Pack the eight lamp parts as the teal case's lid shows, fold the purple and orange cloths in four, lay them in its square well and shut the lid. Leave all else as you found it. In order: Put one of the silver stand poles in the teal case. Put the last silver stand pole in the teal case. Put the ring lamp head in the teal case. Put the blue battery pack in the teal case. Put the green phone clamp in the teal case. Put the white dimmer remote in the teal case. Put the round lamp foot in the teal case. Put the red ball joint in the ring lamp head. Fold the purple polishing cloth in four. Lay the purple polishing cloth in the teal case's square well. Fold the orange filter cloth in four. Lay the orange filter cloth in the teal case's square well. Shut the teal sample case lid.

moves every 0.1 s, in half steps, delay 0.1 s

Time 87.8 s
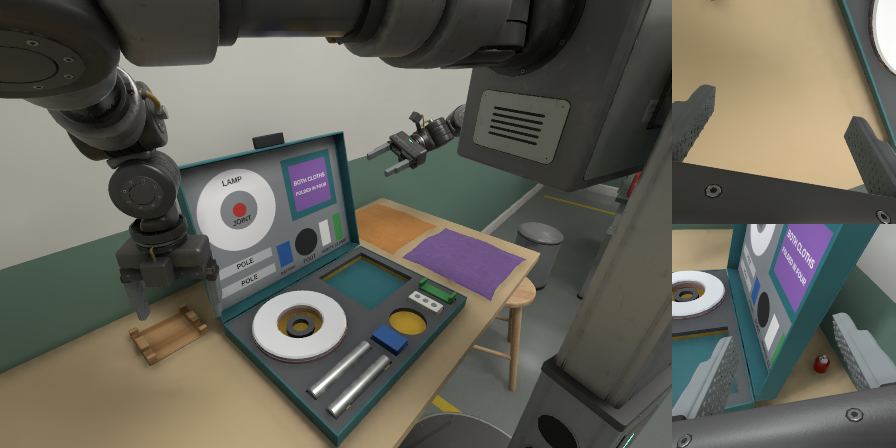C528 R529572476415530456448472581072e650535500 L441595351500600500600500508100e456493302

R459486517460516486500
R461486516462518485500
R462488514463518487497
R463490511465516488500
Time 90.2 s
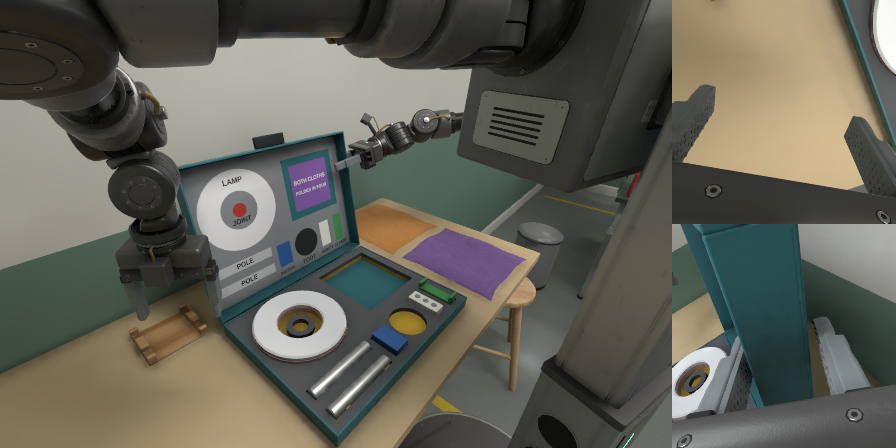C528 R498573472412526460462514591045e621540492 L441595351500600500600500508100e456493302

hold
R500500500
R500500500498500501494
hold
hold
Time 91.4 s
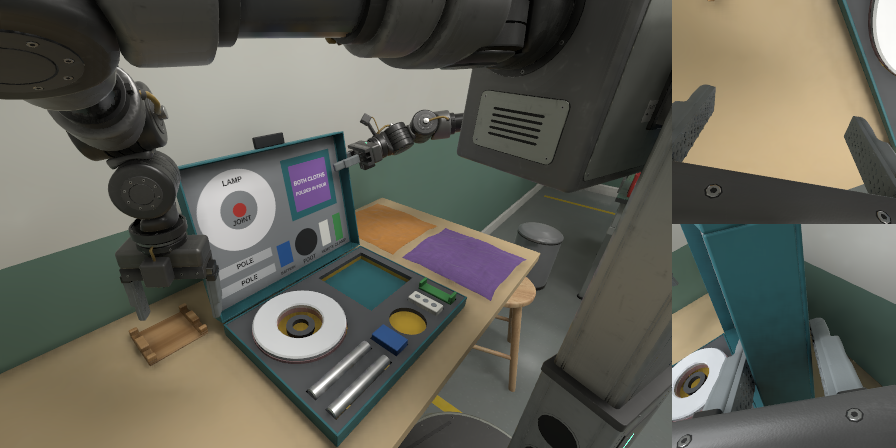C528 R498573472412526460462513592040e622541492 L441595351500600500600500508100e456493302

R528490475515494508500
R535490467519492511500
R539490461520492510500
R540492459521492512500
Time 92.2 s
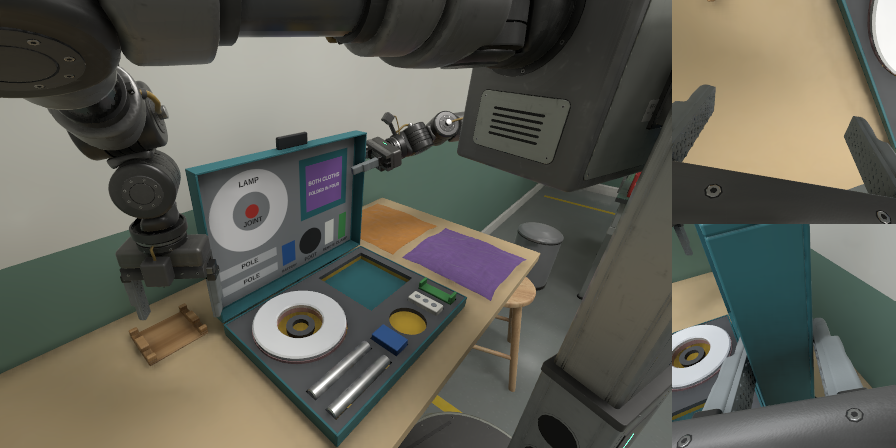C528 R510570461412525459455488589040e633542494 L441595351500600500600500508100e456493302

R513500489506498504500
hold
hold
hold
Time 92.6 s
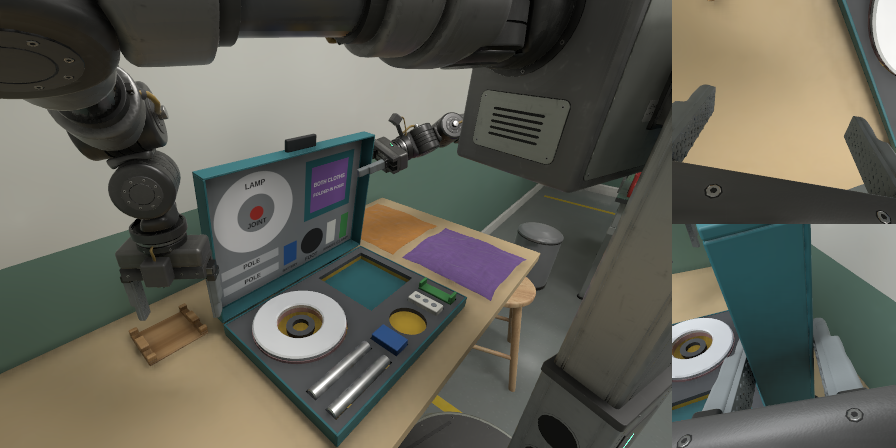C528 R512570458412525459454482587039e636543494 L441595351500600500600500508100e456493302

R505500496503498501500 L497500504
R511500490506496504500 L492500506500498500500
R521502479512494506500 L483500515500494500500
R532504469515494508500 L475498521500492500500
R545508456521492512500 L466498530500492500500
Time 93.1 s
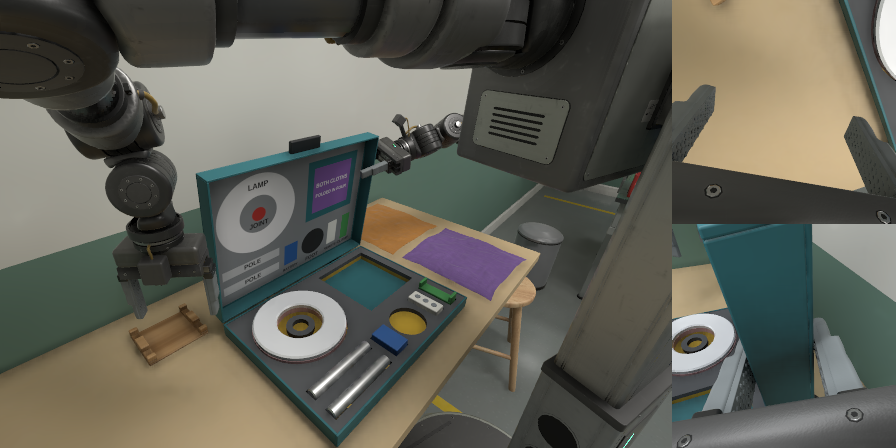C528 R515570456413525458452477585040e637543494 L439595353500600500600500510100e455493303

R554512450527490516500 L460498532500490500500
R561518442531488518500 L458500533500490500500
R563524441533488517500 L458500533500488500500
R564532438534488519500e547520486 L458500533500488500500
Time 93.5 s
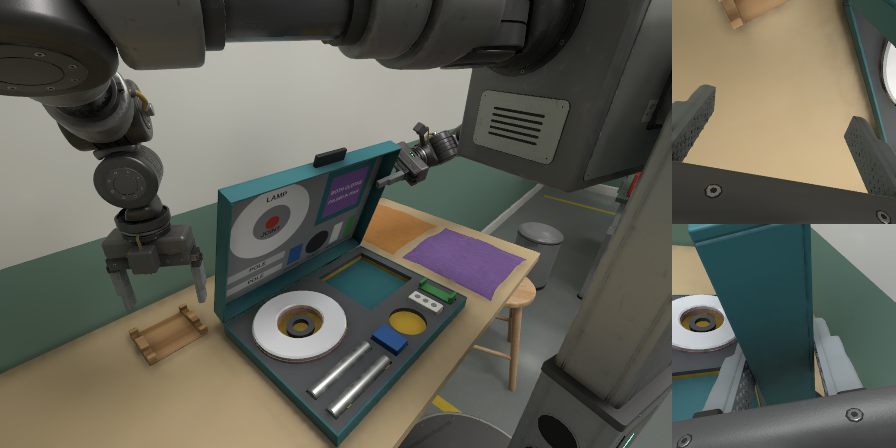C528 R525573446413523456451457576039e645546493 L431595359500600500599500516100e451494310

R561536442534488519500 L460500537500488500500
R560544445532488520500 L464500540500488500500
R557548448531490518500 L469502546498488501500
R553552453531490518500 L479504554499486503500
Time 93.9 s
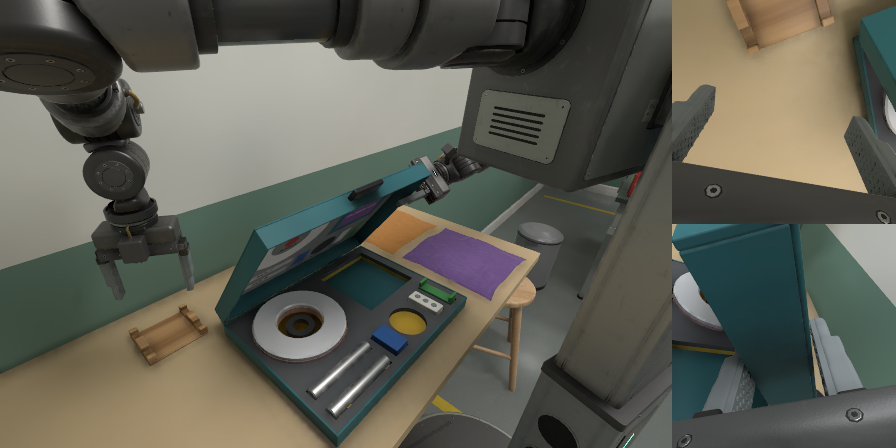C528 R538581434414522455453434559040e655552489 L423595367501600500597499525100e447495320

R547552455530490517500 L492508566501486502503
R538548464526490516500 L511510573500486500500
R533544471522492514500 L527512576500488500504
R525536477519494511500 L536512569500490500500
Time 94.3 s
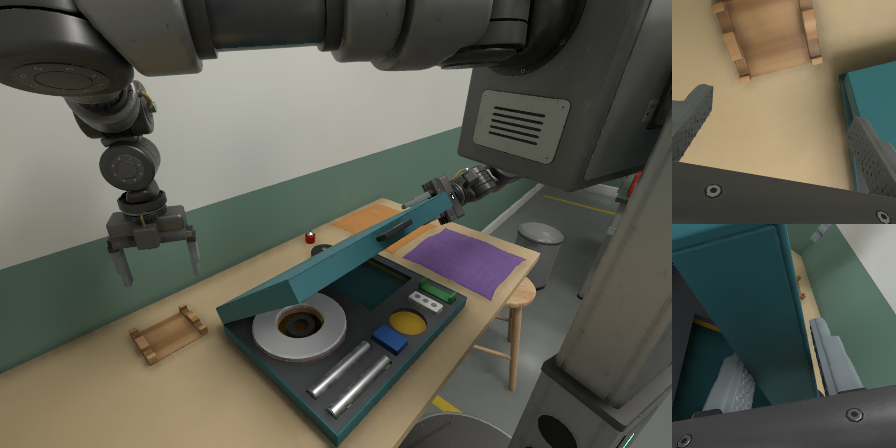C528 R545589427414521454457422545040e660556484 L423596378500600500594500533104e444497328

R519530484515496508500 L535510559500492500500
R513520489509498505500 L524506542500494500500
R508514494505498502500 L517504527500496500500e496500524
L508502512e497494512
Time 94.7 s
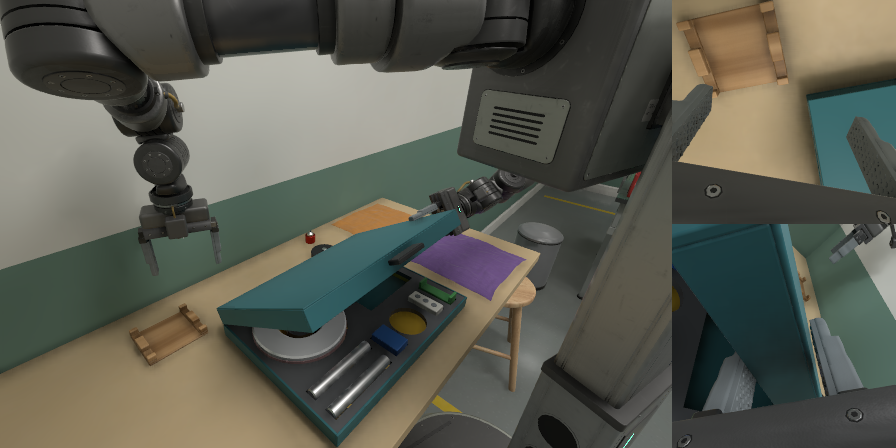C528 R548595424414521454460416536040e662558481 L429598389500600500593500538104e442498337

hold
R502500499500500500500 L500500500
hold
R500498500
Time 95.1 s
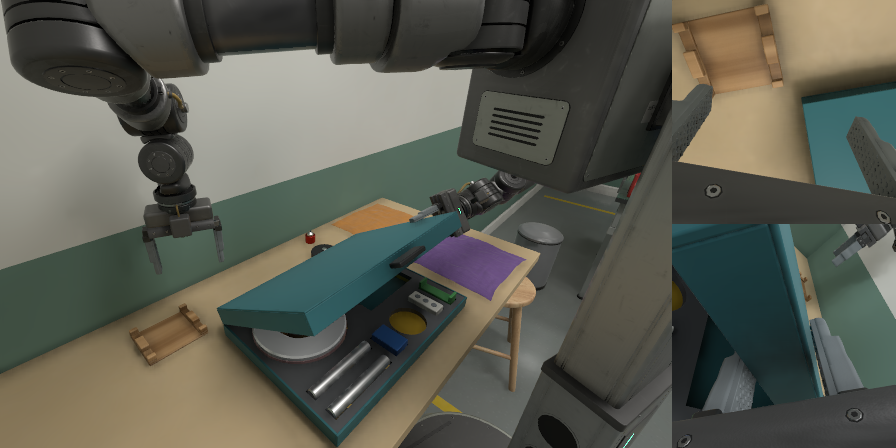C528 R549596424414521453460416535040e662559481 L429598390500600500592500538104e442498339

L504502505
L513502514500498500500
L531506532500496500500
L549510552500492500500
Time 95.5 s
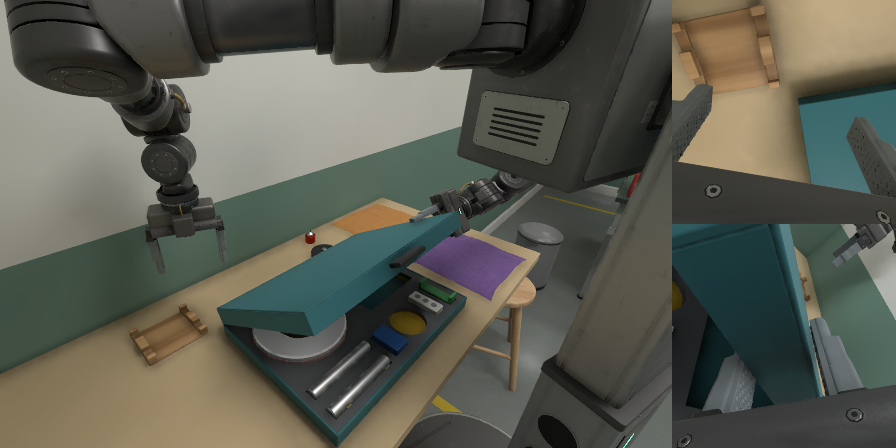C528 R549595424414521453460415535040e662559481 L431599391500600500592500539104e442498340

L565514571500490500500
L575514582500488500500
L579516586500488500500
L580516588500488500500
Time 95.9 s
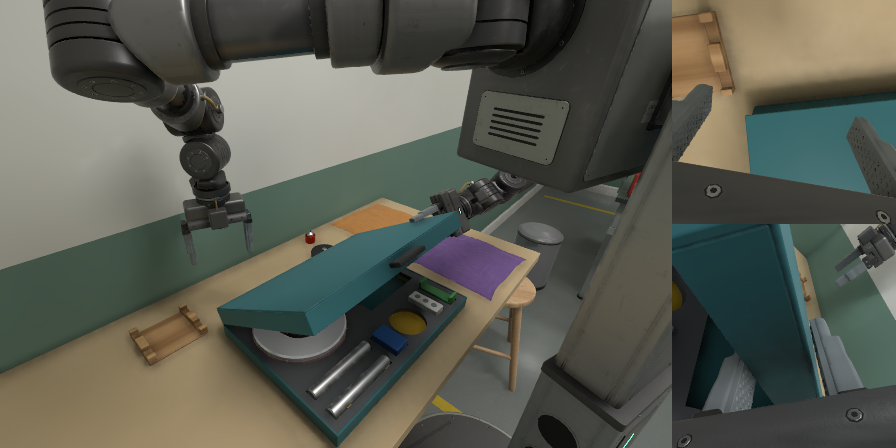C528 R549595424414521453460416535040e662559481 L445602406500600500589500546104e441502354

L580516588500488500500e509520598
L582516587500490500500e514518598
L582516587502490499500e520518601
L581516585500488500500
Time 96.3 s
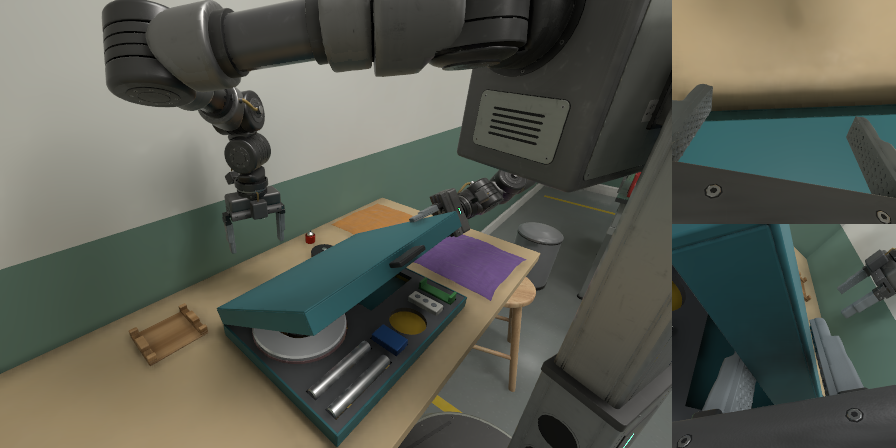C528 R549595424414521453460416535040e662559481 L458604421500600500586500551104e442505368

L579516586500488500500
L579516586500488500500
L579518586502488499500
L579516586502488499500
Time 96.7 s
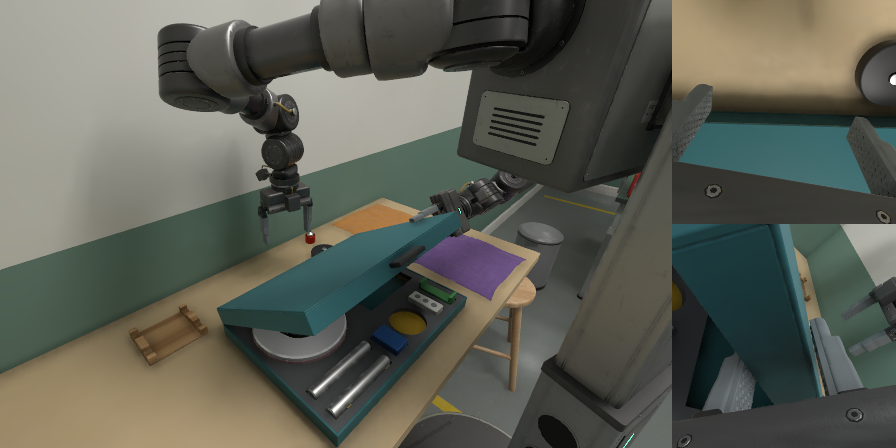C528 R549595423414521453460416536040e662559481 L473608437500600500581500558104e448510387

L577520581500488500500
L572528572500490500500e559526585
L558536556500492500500e552526566
L544544541e545530547
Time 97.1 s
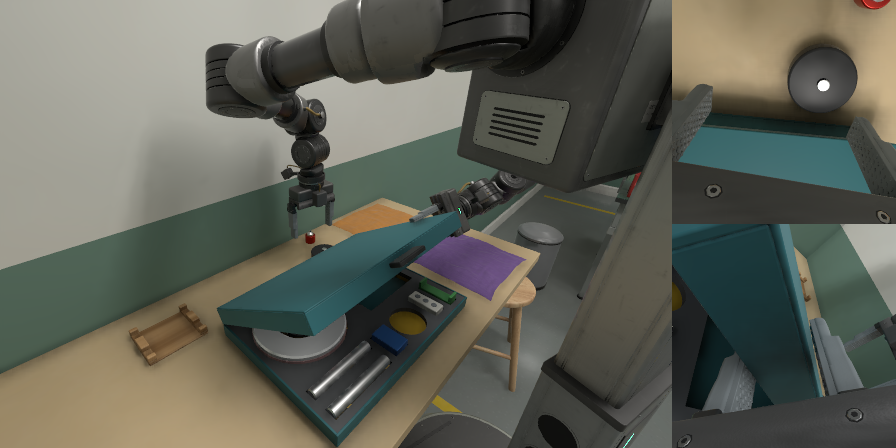C528 R549595424414521453460416536040e662559481 L487612452500600499577500564104e458515404

L531550527e537536531
L523552516e529534519
L516546510
L512534506
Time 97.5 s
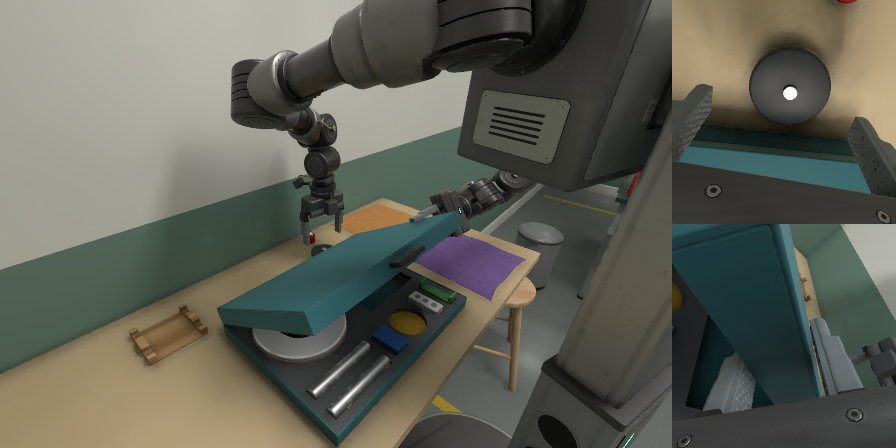C528 R549595424414521453460416536040e662559481 L493621457500600499576500565104e466521412

L506520504
hold
hold
hold
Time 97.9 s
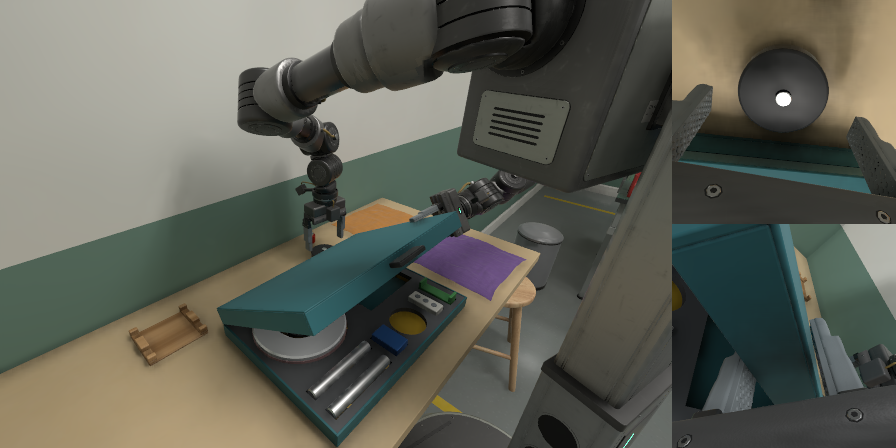C528 R549595424414521453460416536040e662559481 L495625458500600500576500565104e468524413

L498504501
L498510501500500500496
L498522501
L498530501501500502497
L499536498
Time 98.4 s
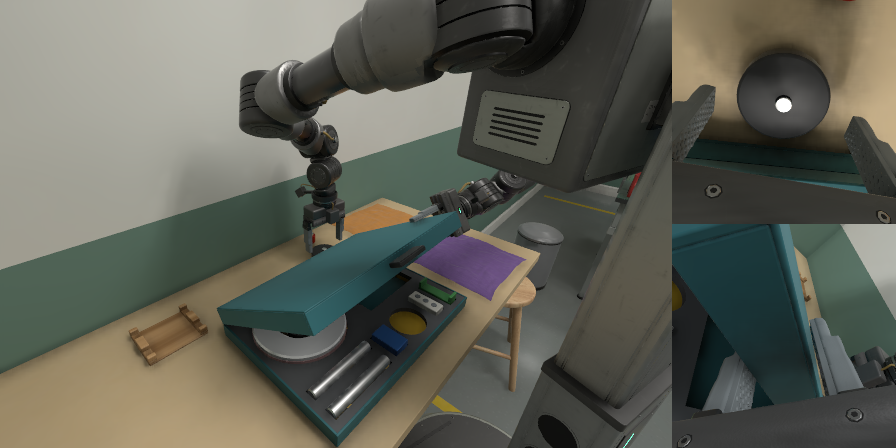C528 R549595424414521453460416535040e662559481 L494628458500600500576500565096e469525413

L499536498
L497528499
L498520501
L500510500
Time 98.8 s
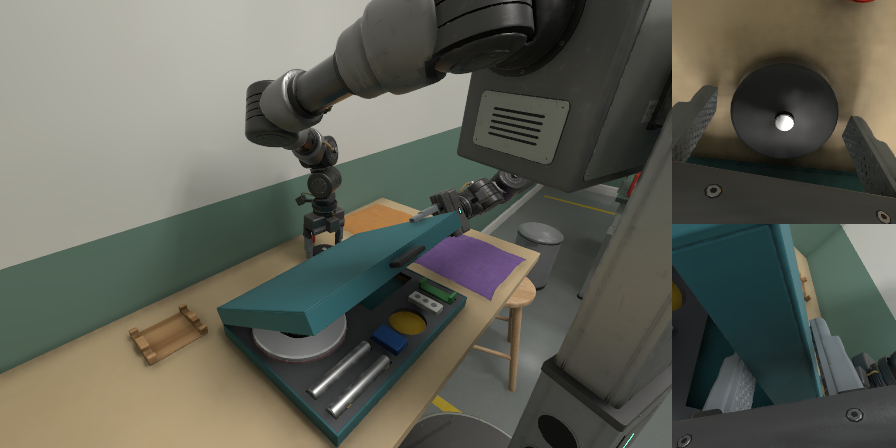C528 R549595424414521453460416536040e662559481 L494634458499600500576500565097e471529413

hold
hold
L500500500500500500492
hold
hold
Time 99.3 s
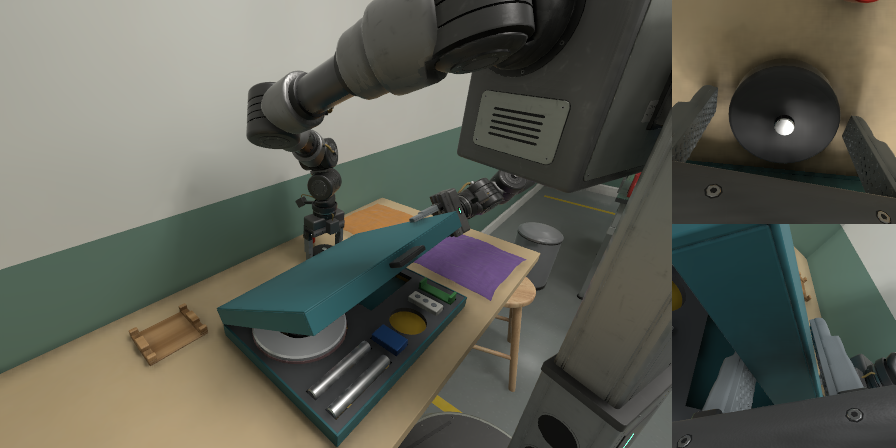C528 R549595424414521453460416535040e662559481 L494635458499600500576500565097e472530413

L500500500500500500492
hold
L500500500500500500492
hold
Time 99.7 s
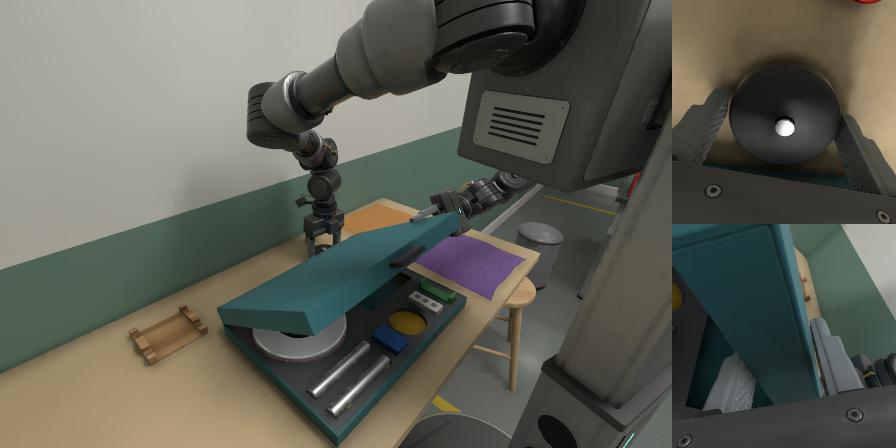C528 R549595424414521453460416536040e662559481 L494635458499600500576500565081e472530413

L500498500500500500492
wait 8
L498490501
L495484504
L492472506
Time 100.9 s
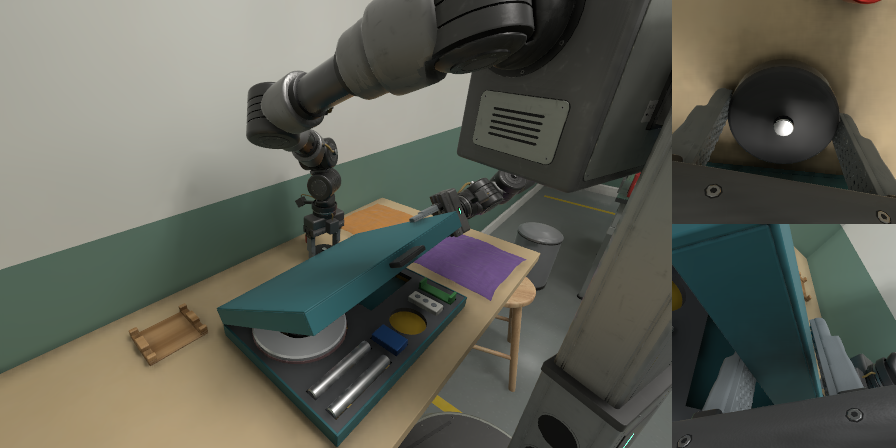C528 R549595424414521453460416536040e662559481 L494634458500600500576500565077e472530413

L491464504
L489444501e477460498
L488430497
L482420495
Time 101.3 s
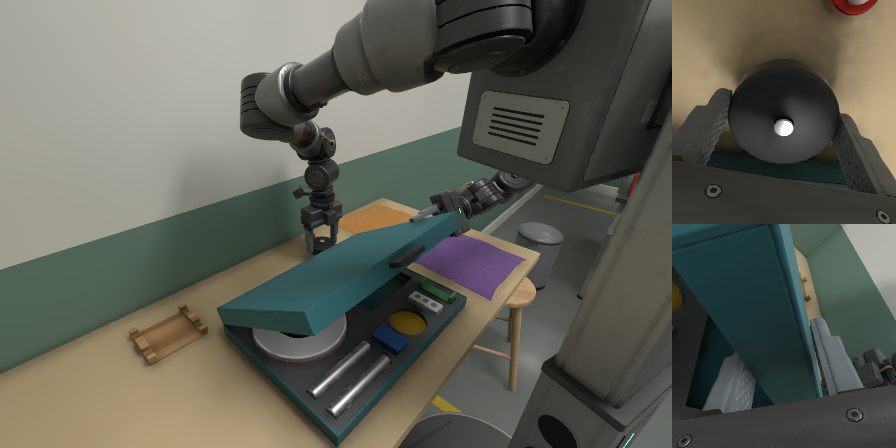C528 R549595424414521453460416536040e662559481 L492627459499600500576500565077e469526413

L479424488
L466432470500504500500
L453442449500510500500
L438460430500514500500e441462428
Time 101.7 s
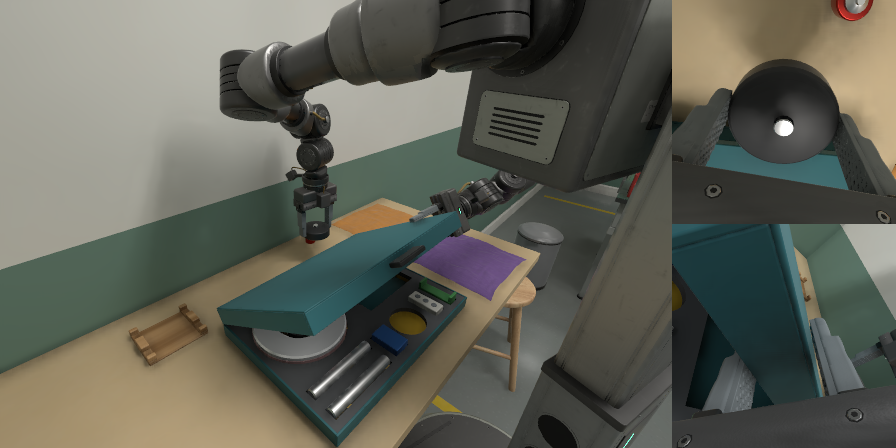C528 R549595424414521453460416536040e662559481 L487613455499600500577500564077e462517409

L429476417499516498500e442468417
L424488410499518498500e446478406
L424492408500518500500e451480404
L425492409500518500500e458480403
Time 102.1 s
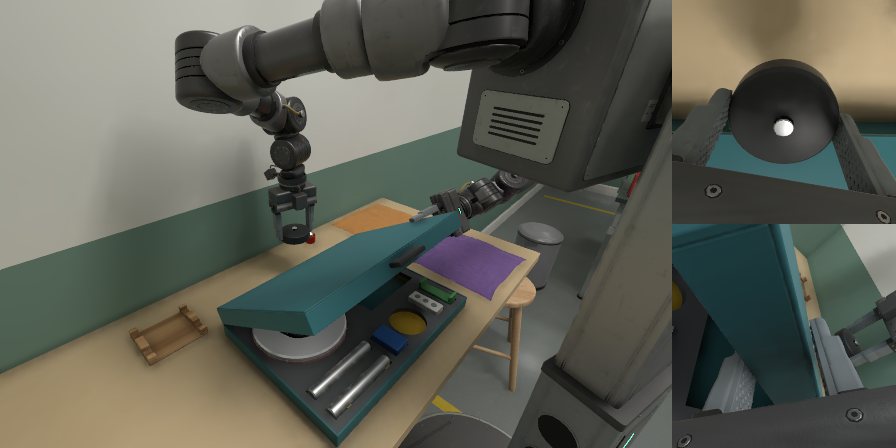C528 R549595424414521453460416535040e662559481 L473609440500600500584500555077e451511394

L425490409500518500500e464478402
L424490408498518501500e469478399
L426490407500518500500e476476403
L428492406498518501500
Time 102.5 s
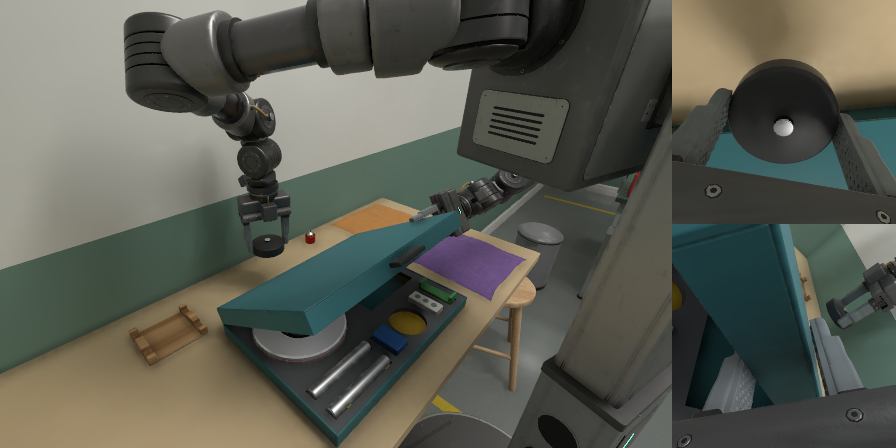C528 R549595424414521453460416535040e662559481 L457608420500600500590500543077e443506370

L431492407500520500500
L430494405500526500500
L431494402500532500500
L433496401501538502500
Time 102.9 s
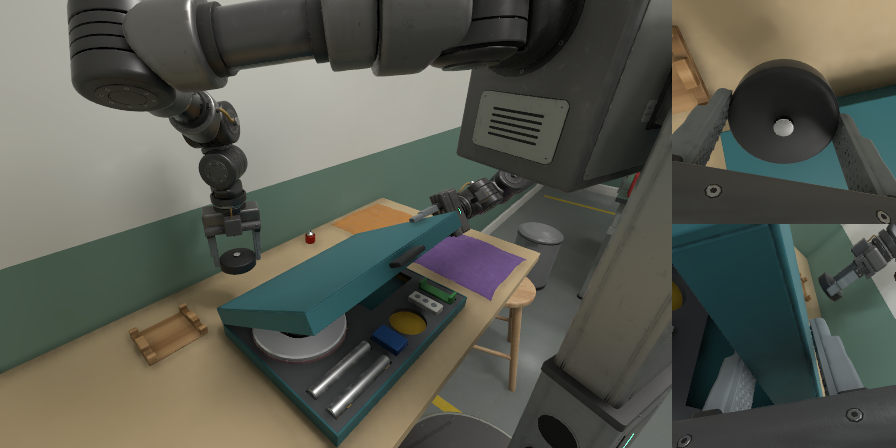C528 R549595424414521453460416535040e662559481 L446607405500600500595500530077e441504356

L434496401499540503500
R498496501 L436496400498540501500
R495490504497500499500 L436496400498538501500
R491482509492502497500 L441498400500538500500
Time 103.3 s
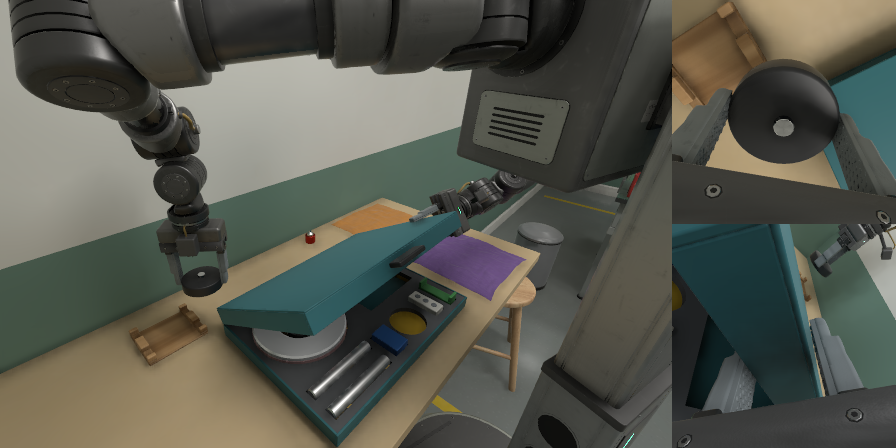C528 R548595424414521453460416535040e662559481 L433607386500600500600500505077e442501339

R486474513488504494500e489486514 L443498401501540502500
R478464519482506491500 L464500402500542500500
R469454528478506486500 L488502406500542500500
R458448538473508484500 L526506410498542501500
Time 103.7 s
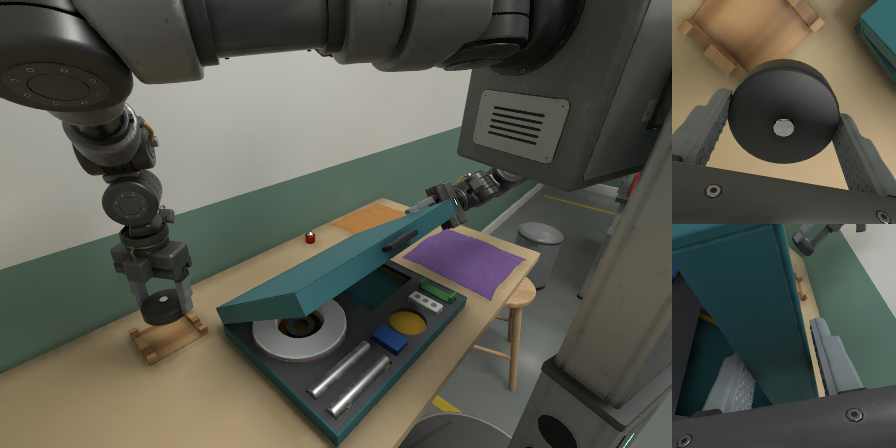C528 R545590427414521454457421544040e661557483 L424607367500600500598500479077e445498326

R451442546469510482500 L550508418499540503500
R447444552468512480500 L556506437500534500500
R445448555468512480500 L545504456499524498500
R441454557467512482500 L525502479499514498500
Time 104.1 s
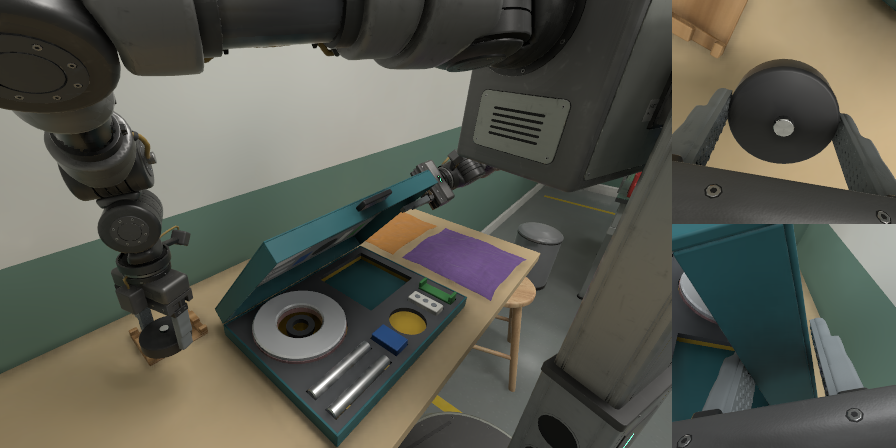C528 R536580435414522455452437561040e655552488 L432609353499600500590501456077e449496314

R438460561467512482500 L510500493
R435466563466512481500e449470522
R435472563466512481500e445470520
R435480563466512481500
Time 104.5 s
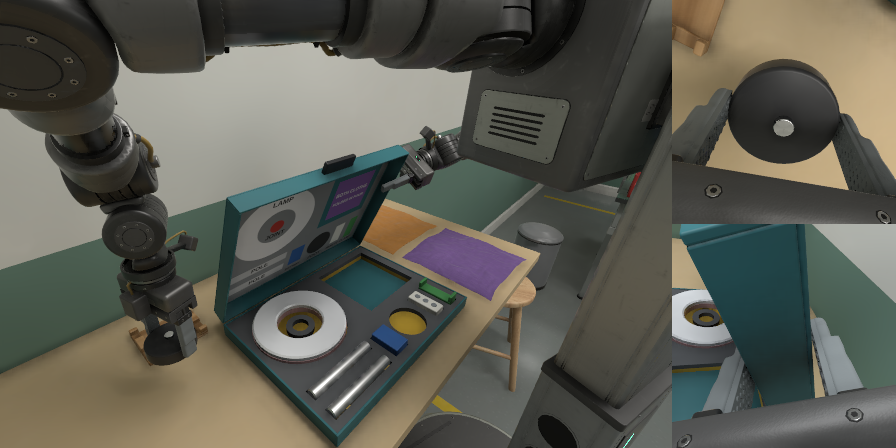C528 R525573446413523456451458576040e647547493 L434609351500600500588500452077e450495311

R436484564466512481500
R436492564466512481500
R435498564465514482500
R436504562467514482500
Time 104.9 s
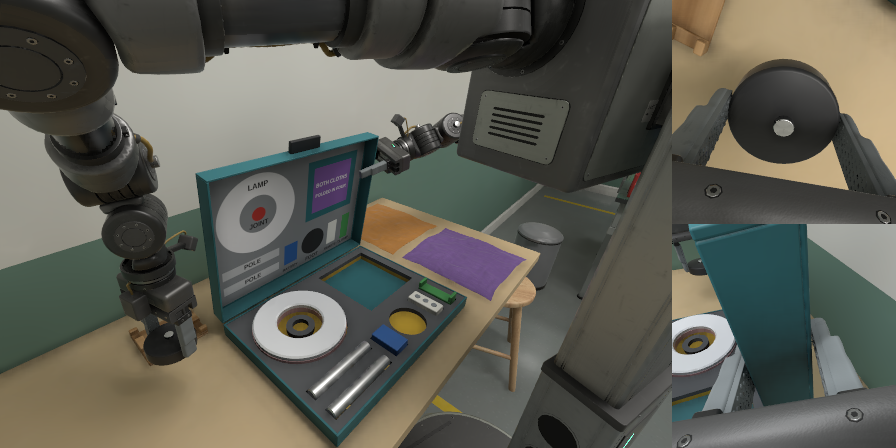C528 R510570460413525458454486588039e634542494 L434609351500600500588500452077e450495311

R443508556467512482500
R452510548473510484500
R462510541477508489500
R474508528485506492500
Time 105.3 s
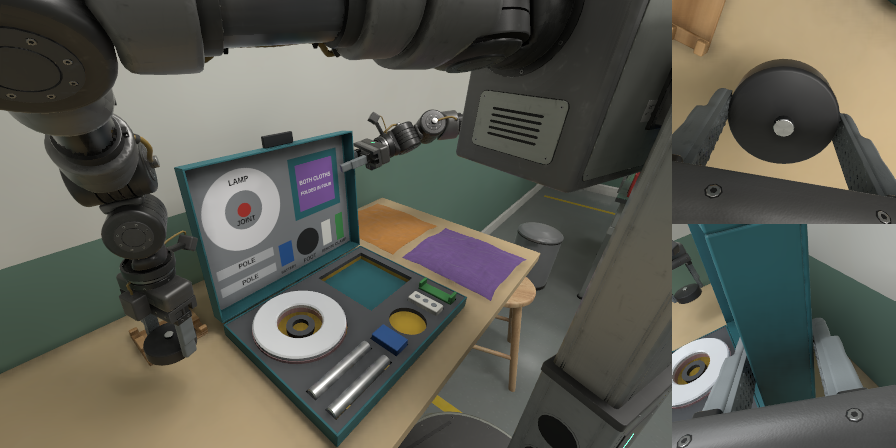C528 R501572468412526459459506591040e626541493 L434610351500600500588500452077e450495311

R485506519490504494500
hold
hold
hold
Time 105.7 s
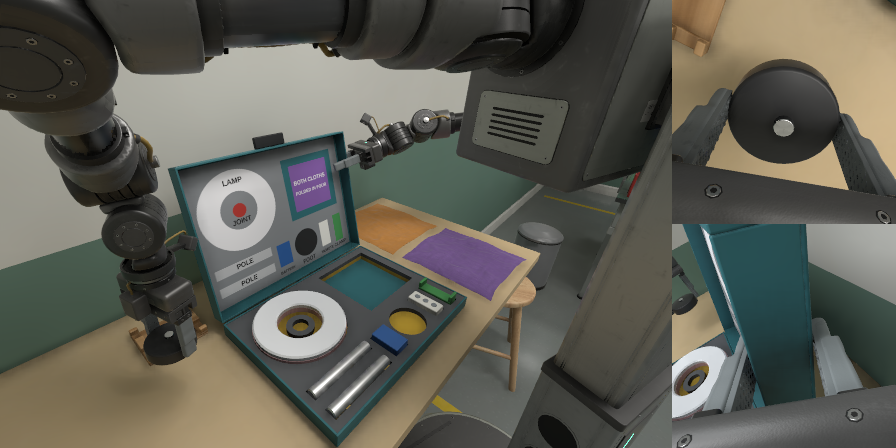C528 R498573472412526459462513591040e621541491 L434609351500600500588500452077e450495311

hold
hold
hold
L504496498
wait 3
L515500508500502500500
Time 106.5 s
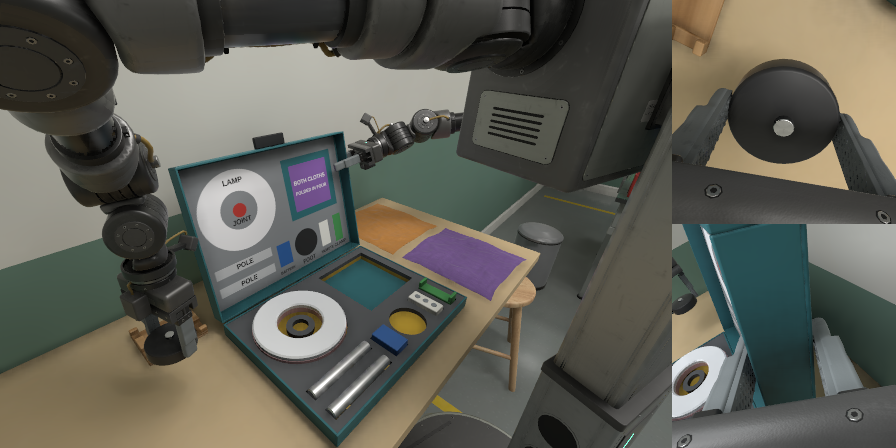C528 R498573472412526460462513591040e621541491 L434609351500600500588500452077e451495311

L534504519500506500500
L562510537500512500500
L584514550500516500500
L599518559502518499500
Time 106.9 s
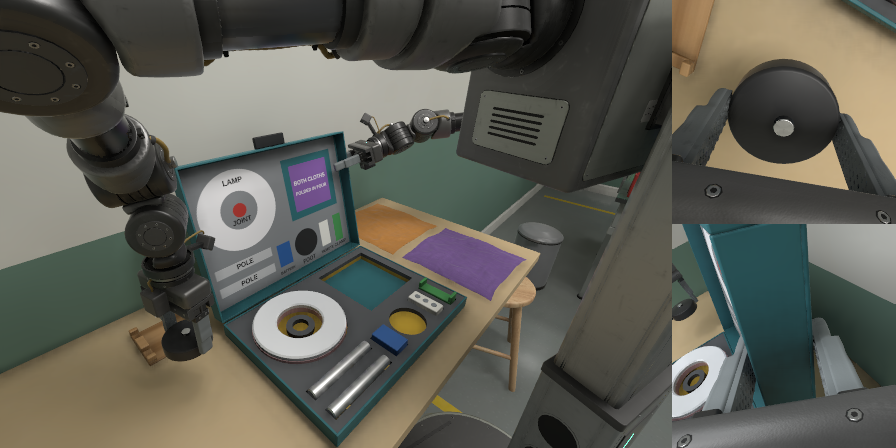C528 R498573472412526460462513591040e621541491 L441611355500600500585500448077e450496313

L602518560502518499500e478522560
L602518560500520500500
L600516561500520500500
L603516562500518500500
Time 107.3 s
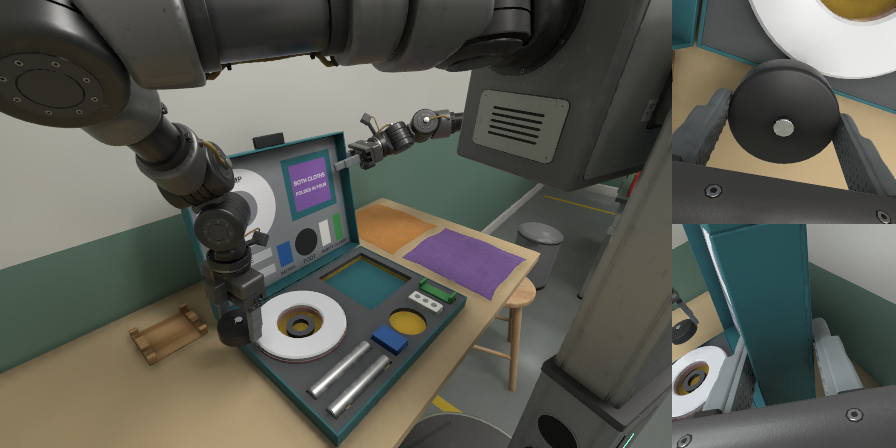C528 R498573472412526460462513591040e621541491 L463616368500600500577500436077e445502328

L602514560502518499500
L603512562502516499500e490546609
L602512560500514500500e495548624
L603508562500512500500e506550637
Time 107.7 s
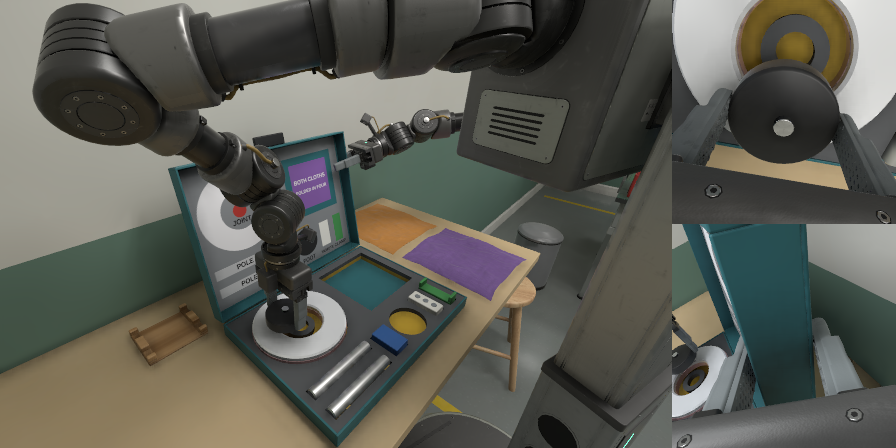C528 R498573472412526460462513591040e621541491 L480619378500600501571501429077e443509342

L605508561499514498500e520554643
L605506561499514498500e532552649
L603506557500514500500e547552653
L605506547500512500500e562552648
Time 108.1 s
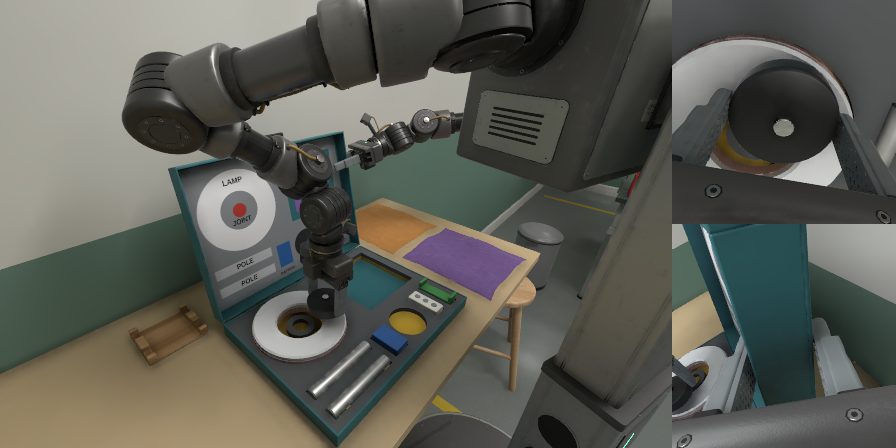C528 R498573472412526459462513591040e621541491 L499621390500600500564500424077e445519369

L609506532500512500500e573552642
L604504512e581552623
L596502496e585550608
L591502481e592550594
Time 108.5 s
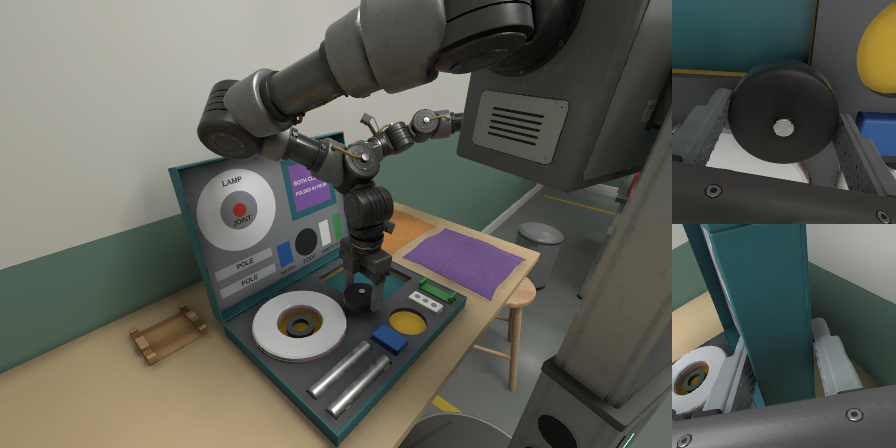C528 R498573472413526459461513591040e621541491 L518622395500600500559500420077e458529395

L587504469e601550589
L581504465e610550580
L575506466e613546570
L556510473e586538545
